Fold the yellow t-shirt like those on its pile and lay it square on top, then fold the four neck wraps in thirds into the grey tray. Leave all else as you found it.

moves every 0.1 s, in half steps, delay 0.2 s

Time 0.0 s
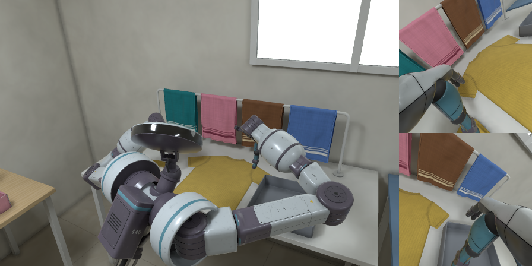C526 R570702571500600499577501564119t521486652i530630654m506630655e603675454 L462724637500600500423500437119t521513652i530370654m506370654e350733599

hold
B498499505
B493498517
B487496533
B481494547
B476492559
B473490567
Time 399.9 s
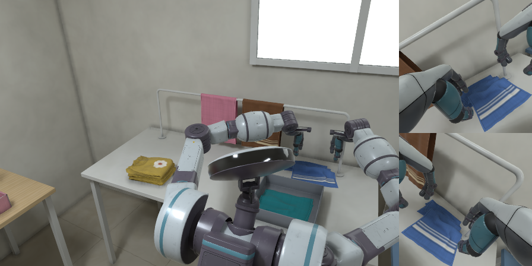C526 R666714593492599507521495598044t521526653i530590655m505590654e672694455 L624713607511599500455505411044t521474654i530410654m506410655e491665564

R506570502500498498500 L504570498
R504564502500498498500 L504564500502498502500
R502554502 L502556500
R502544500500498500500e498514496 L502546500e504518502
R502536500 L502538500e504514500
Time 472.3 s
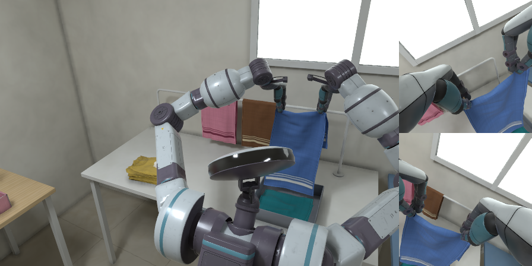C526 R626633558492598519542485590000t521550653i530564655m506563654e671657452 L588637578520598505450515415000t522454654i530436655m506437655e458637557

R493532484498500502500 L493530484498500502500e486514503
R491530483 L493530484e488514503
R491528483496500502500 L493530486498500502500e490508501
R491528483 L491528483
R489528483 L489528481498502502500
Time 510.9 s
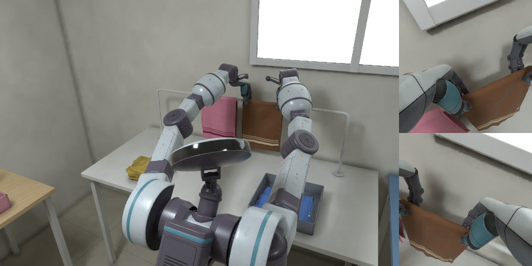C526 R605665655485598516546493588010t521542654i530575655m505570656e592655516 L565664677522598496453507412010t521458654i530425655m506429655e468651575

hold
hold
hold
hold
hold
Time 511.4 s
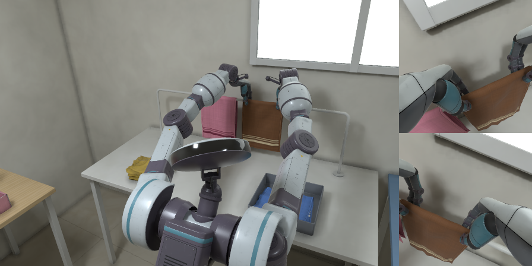C526 R605665655485598516546493588010t521542654i530575655m505570657e592655516 L565664676522598496453507412010t521457654i530425655m505428655e468651575

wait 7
R498496498 L500496500
R498492498 L500494500
R500490498 L500490500
R498488498 L498488498
R498486498 L498488498
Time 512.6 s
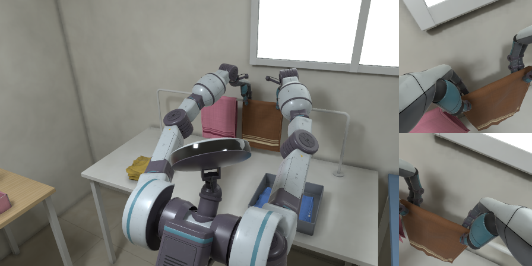C526 R605665655485598516546493588010t521542654i529575655m505570657e592655516 L565664677521598496453507412010t521458654i530426655m505429655e468651575

R498484498 L498486498
R498484496i500491497 L498484498
R498482496 L498482498
R498480496 L498480496
Rt502517495 L498480496t502483495
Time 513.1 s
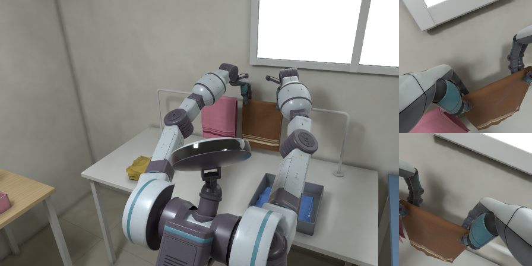C526 R605665656485598516546493588011t521540654i530574655m505569657e591654517 L566664677521598496453506412011t521459655i530426655m505429656e469650575

R496482494 L498480496m501506497
R498482494 L498480496
L498480496
R496486494 L498480496
R498488494
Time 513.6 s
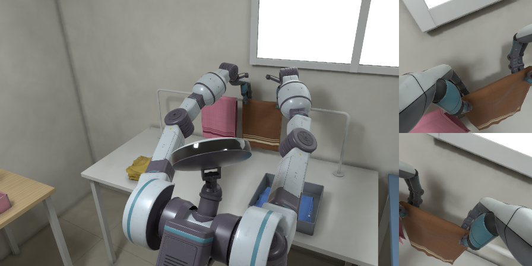C526 R605663656485598516546493588014t520538655i530573655m505571658e590653517 L566663677521598496453506412012t520460655i530426655m506428656e469650575

R498490494 L498484494
R498494496 L498486496
Rm502486494
R500506498t500507498i500500501m502488494 L500496498
R502510500498502502500t500503499m501489495 Lt501488496m500509496
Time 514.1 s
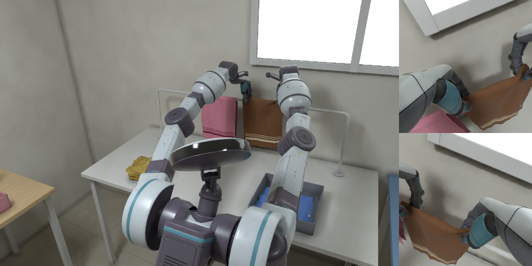C526 R605660655485597517546492589002t522548652i530567653m505573658e589651517 L565660676522598496453507412011t521458654i530429654m506424657e470649574

R502508500i500499500 L500508502t500496499i500500501m500506498
Rm500491497
R500508500 L500506502
Lt500497499i500501499
R500506498 L500506500
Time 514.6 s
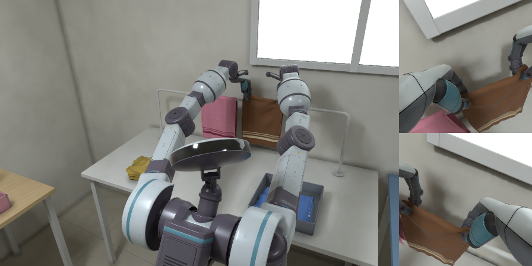C526 R605659655485597517546492588000t521550652i530569654m505571657e588651517 L565659676522598497453507412000t522450652i530431654m506428655e471648574

L500504500
R500506498
R500506498 L500502500
Lt500497499
R500506498t501504499 Lt500496499i500502500
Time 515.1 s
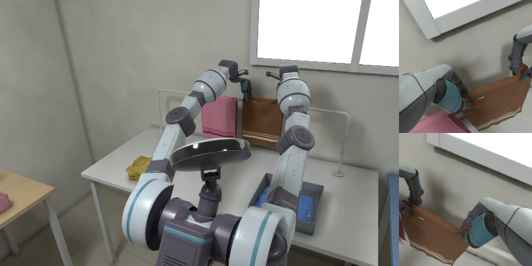C526 R605659655485597517546492588000t521550652i530569654m505570657e588650517 L565659677522598497453507412000t522450652i530430654m506429655e472648574

R500506500i500498499m501492497 L500502500t500495499m500504499
R500504500t501505499i500497499 L498500498t500494498i500503499m500504498
Rt501506498m501492496 L498500498t500494498i500504498m500504498
R500506498t501507498i500496499 L500500500t501493498i500505498m500505498
R500504498 L500500500
